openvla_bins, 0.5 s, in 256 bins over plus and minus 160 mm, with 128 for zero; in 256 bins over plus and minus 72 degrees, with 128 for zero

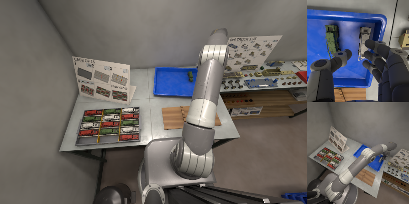R 415 -263 965, 0 55 84, 100 4 -3, 29, tips 0 -27 176, 30 24 178, 0 25 178, -30 25 178. Base. Head -5 57. Camera 770, 0 -54 -84

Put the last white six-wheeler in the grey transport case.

140 129 139 128 128 129 48 128 128 128 128 128 128 128 128 128 128 128 128 128 128 128 128 128
